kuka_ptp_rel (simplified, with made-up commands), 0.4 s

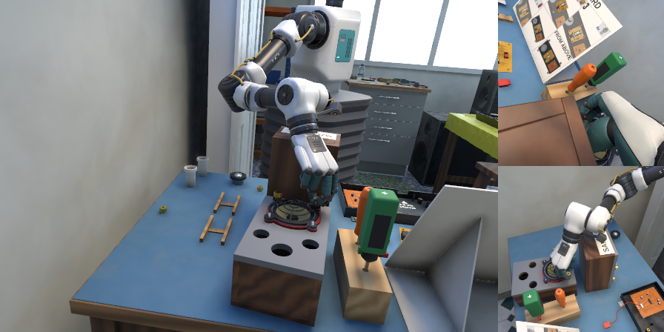R joints 8 55 95 47 -68 14, 465 -521 137, -7 2 -100, 98 -17 -7, 5, tips 16 39 122, 25 63 126, 5 56 123, -10 43 56, -22 42 51. Torso joints 391. Base. Camera 893 -1044 456, -73 58 -36, 60 80 7

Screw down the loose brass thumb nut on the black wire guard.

PTP_REL {A1 0.25, A2 -0.33, A3 0.07, A4 -0.78, A5 -0.72, A6 0.67}
GRIP(0.0)
SET_thumb({thumb_x -1.3, thumb_y -4.3, thumb_z 1.9})
SET_index({index_x 0.1, index_y 0.8, index_z 0.0})
SET_middle({middle_x 0.5, middle_y 2.7, middle_z 1.0})
